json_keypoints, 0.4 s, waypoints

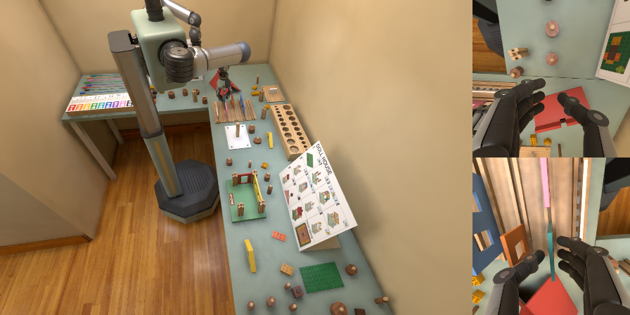R 401 146 87, 0 0 -100, -97 25 0, 20, tips 0 -20 145, 23 18 146, 0 18 146, -23 18 146. L 306 367 194, 1 0 -100, 27 96 0, 20, tips 0 19 145, 23 -18 147, 0 -18 147, -23 -18 147. Base. Camera -68 -1076 1035, 27 57 -78, 91 -40 2
{"right": {"points": [401.3, 145.5, 206.7, 420.4, 140.6, 86.7, 382.0, 150.4, 86.7], "thumb": [0.0, -19.8, 144.8], "index": [23.0, 18.1, 146.3], "middle": [0.0, 17.6, 146.4], "ring": [-23.0, 18.1, 146.2]}, "left": {"points": [304.5, 366.9, 314.4, 311.0, 386.0, 194.5, 300.2, 348.0, 194.4], "thumb": [0.0, 19.2, 144.7], "index": [23.0, -18.3, 146.5], "middle": [0.0, -18.0, 146.7], "ring": [-23.0, -17.7, 146.8]}, "base": [0.0, 0.0, 0.000]}

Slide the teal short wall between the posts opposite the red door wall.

{"right": {"points": [401.4, 145.4, 206.8, 414.9, 141.9, 86.8, 387.7, 148.8, 86.8], "thumb": [0.0, -13.6, 144.8], "index": [23.0, 13.0, 146.3], "middle": [0.0, 11.3, 146.4], "ring": [-23.0, 13.0, 146.2]}, "left": {"points": [304.5, 366.9, 314.4, 311.0, 386.2, 194.5, 300.1, 347.8, 194.4], "thumb": [0.0, 19.4, 144.6], "index": [23.0, -18.4, 146.5], "middle": [0.0, -18.9, 146.7], "ring": [-23.0, -17.9, 146.7]}, "base": [0.0, -0.1, 0.000]}
